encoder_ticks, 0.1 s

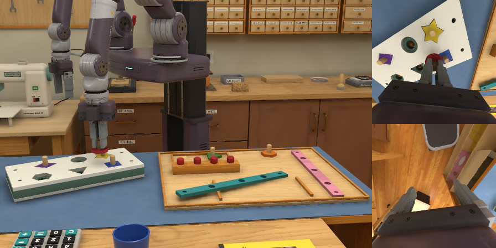R joints -12 10 40 117 -1 14 13, 324 -133 167, 0 0 -100, 0 100 0, 94. L joints 23 40 22 99 -2 19 23, 408 338 105, -1 1 -100, -70 72 1, 13. Torso joints 848. Base. Camera 925 1455 501, -57 -77 -27, -80 60 0
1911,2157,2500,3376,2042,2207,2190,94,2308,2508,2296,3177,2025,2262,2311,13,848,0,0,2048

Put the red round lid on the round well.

1911,2157,2500,3377,2045,2207,2188,94,2231,2530,2293,3151,2056,2265,2346,0,848,0,0,2048
